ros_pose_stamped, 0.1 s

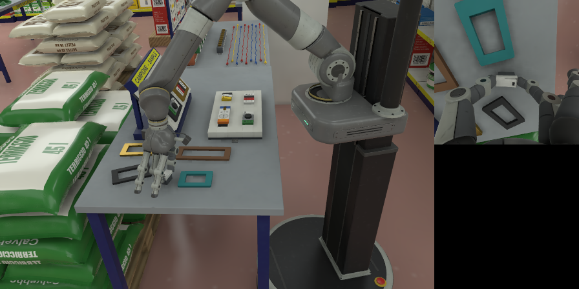R 626 49 40, 2 4 -100, 53 85 4, 39, tips 0 -32 175, 30 121 160, 0 30 177, -30 120 161. Base. Camera 567 1040 773, -10 -83 -55, -98 16 -7
pose: {position: {x: 0.6256, y: 0.0487, z: 0.0395}, orientation: {x: 0.274, y: 0.961, z: 0.020, w: 0.006}}
gripper: {position: 0.0391}
thumb: {thumb_x: 0.0000, thumb_y: -0.0323, thumb_z: 0.1753}
index: {index_x: 0.0303, index_y: 0.1205, index_z: 0.1600}
middle: {middle_x: 0.0000, middle_y: 0.0302, middle_z: 0.1773}
ring: {ring_x: -0.0303, ring_y: 0.1199, ring_z: 0.1611}
base: {forward: 0.0000, left: 0.0000, turn_left: 0.000}

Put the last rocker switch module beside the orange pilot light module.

pose: {position: {x: 0.6226, y: 0.0463, z: 0.0674}, orientation: {x: 0.291, y: 0.957, z: 0.020, w: 0.006}}
gripper: {position: 0.0241}
thumb: {thumb_x: 0.0000, thumb_y: -0.0173, thumb_z: 0.1713}
index: {index_x: 0.0303, index_y: 0.1125, index_z: 0.1660}
middle: {middle_x: 0.0000, middle_y: 0.0072, middle_z: 0.1703}
ring: {ring_x: -0.0303, ring_y: 0.1119, ring_z: 0.1671}
base: {forward: -0.0001, left: 0.0000, turn_left: 0.000}
